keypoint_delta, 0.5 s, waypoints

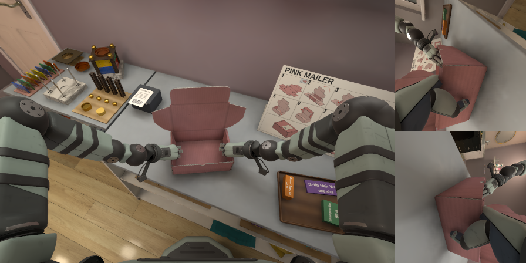R 128 678 389, -11 80 59, -99 -6 -10, 4, tips 15 32 103, 20 48 104, 4 49 103, -10 49 102. L -104 674 367, -4 86 51, -100 1 -9, 8, tips 14 -34 102, 19 -55 105, 4 -55 105, -10 -55 101. Base. Head 0 54. Camera 712, 0 81 58, 100 0 0

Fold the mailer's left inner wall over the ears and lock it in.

R501513499496501499505501499t502526487i497485493m500495498r500497499 L492498503525504498510501497t505475486i499515495m500507497r500503500 B500500500
